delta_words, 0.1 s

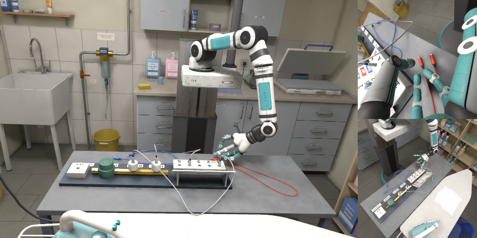R 249 648 1096, -71 67 23, 60 74 -30, 26, tips 0 -21 146, 112 -37 129, 13 17 147, -12 17 147, -109 -35 133. Base. Camera 706, 2 40 92, 100 -6 0

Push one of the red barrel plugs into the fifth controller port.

R left 1 down 1t500500500i500500500m500500500r500500500l496499496 B500500500
